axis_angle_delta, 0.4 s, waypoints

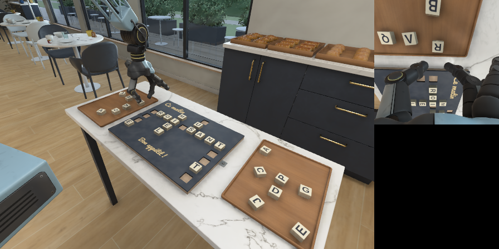R 743 78 67, 1 -1 -100, 93 -37 1, 38, tips 0 -32 175, 30 125 157, 0 29 178, -30 124 157. Camera 58 -404 485, 76 29 -58, 36 -93 1

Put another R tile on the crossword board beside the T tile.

position: 1.5 3.6 -0.9; rotation: 0.68 0.01 -0.73 0.7; gripper: 3.8; thumb: 0.0 0.0 0.0; index: 0.0 0.1 0.0; middle: 0.0 0.0 0.0; ring: 0.0 0.0 0.0
